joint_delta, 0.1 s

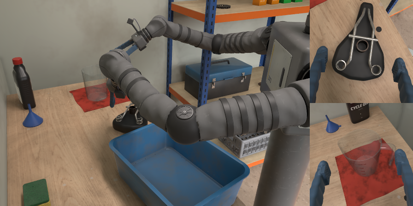R joints 52 56 -37 95 -133 63 -10, 722 -356 196, 79 28 -54, 34 -94 0, 124. L joints 77 13 -69 70 -116 96 -74, 606 -66 109, -6 -50 -86, -99 12 0, 124. Camera 419 888 642, 8 -88 -48, -100 -9 0

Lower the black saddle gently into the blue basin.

R500500500500500500500501 L484482494487493480507468
